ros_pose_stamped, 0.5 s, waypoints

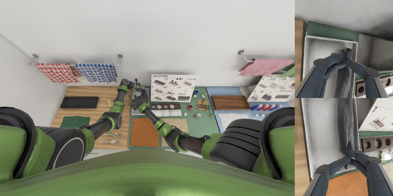R 455 69 91, 27 -30 -92, 0 -95 31, 0, tips 0 8 139, 12 16 145, -12 17 145. L 636 60 94, 28 -29 -92, -1 -95 30, 0, tips 0 6 141, 12 -3 144, -12 -2 144. Base. Head 0 63. Camera 98 1 959, 46 0 -89, 0 -100 0
right_pose: {position: {x: 0.4548, y: 0.0686, z: 0.0907}, orientation: {x: 0.978, y: 0.019, z: 0.136, w: 0.154}}
right_gripper: {position: 0.0000}
right_thumb: {thumb_x: 0.0000, thumb_y: 0.0080, thumb_z: 0.1395}
right_index: {index_x: 0.0115, index_y: 0.0155, index_z: 0.1451}
right_middle: {middle_x: -0.0115, middle_y: 0.0168, middle_z: 0.1455}
left_pose: {position: {x: 0.6359, y: 0.0603, z: 0.0943}, orientation: {x: 0.978, y: 0.018, z: 0.138, w: 0.152}}
left_gripper: {position: 0.0000}
left_thumb: {thumb_x: 0.0000, thumb_y: 0.0065, thumb_z: 0.1408}
left_index: {index_x: 0.0115, index_y: -0.0027, index_z: 0.1441}
left_middle: {middle_x: -0.0115, middle_y: -0.0016, middle_z: 0.1438}
base: {forward: 0.0000, left: 0.0000, turn_left: 0.000}
head: {pan: 0.002, tilt: 1.093}

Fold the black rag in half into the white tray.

right_pose: {position: {x: 0.4547, y: 0.0637, z: 0.0998}, orientation: {x: 0.978, y: 0.019, z: 0.142, w: 0.155}}
right_thumb: {thumb_x: 0.0000, thumb_y: 0.0239, thumb_z: 0.1283}
right_index: {index_x: 0.0115, index_y: -0.0015, index_z: 0.1380}
right_middle: {middle_x: -0.0115, middle_y: -0.0013, middle_z: 0.1380}
left_pose: {position: {x: 0.6369, y: 0.0555, z: 0.1031}, orientation: {x: 0.977, y: 0.022, z: 0.145, w: 0.152}}
left_thumb: {thumb_x: 0.0000, thumb_y: -0.0109, thumb_z: 0.1309}
left_index: {index_x: 0.0115, index_y: 0.0135, index_z: 0.1352}
left_middle: {middle_x: -0.0115, middle_y: 0.0124, middle_z: 0.1362}
base: {forward: -0.0001, left: -0.0001, turn_left: 0.000}
